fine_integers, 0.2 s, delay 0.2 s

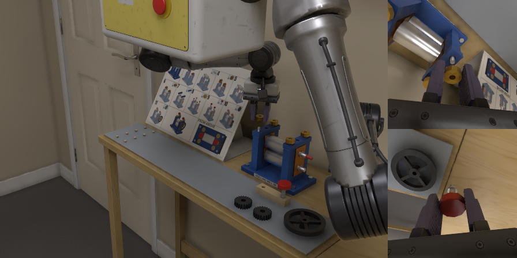R 274 -261 139, 0 0 -100, 50 -87 0, 34. L 371 83 190, -1 0 -100, -50 87 0, 24. Base. Camera -568 -680 668, 61 68 -40, 75 -67 1
27422,-26127,13857,-30331,-8050,-95,3421,37093,8333,19014,8099,-30229,-26,2392,0,0,0

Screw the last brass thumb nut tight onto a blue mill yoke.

27312,-26128,13859,-30323,-8047,-76,0,37166,8266,17614,8067,-30253,-16,31,9,0,1
